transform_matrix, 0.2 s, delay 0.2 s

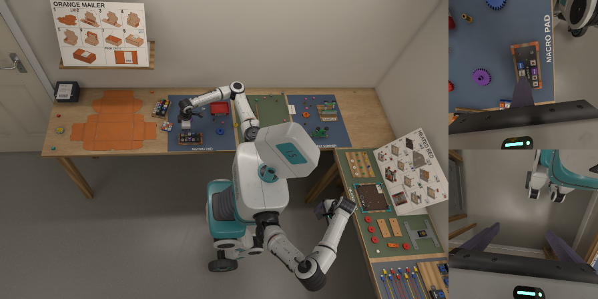R 305 -219 1063, 0 0 -100, 0 100 0, 128. L -285 439 851, 0 1 -100, 0 -100 -1, 0. Base. Camera -298 -581 2394, 13 50 -86, 99 -9 10
right matrix: -1.000 0.002 0.000 0.305 0.002 1.000 0.004 -0.219 0.000 0.004 -1.000 1.063; gripper: 0.128
left matrix: 1.000 -0.001 -0.004 -0.285 -0.001 -1.000 0.011 0.439 -0.004 -0.011 -1.000 0.851; gripper: 0.000
base: 0.000 0.000 0.000

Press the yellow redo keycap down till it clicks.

right matrix: -1.000 0.002 0.002 0.303 0.002 1.000 0.002 -0.217 -0.002 0.002 -1.000 1.064
left matrix: 1.000 -0.001 0.005 -0.284 -0.001 -1.000 0.007 0.440 0.005 -0.007 -1.000 0.852; gripper: 0.027
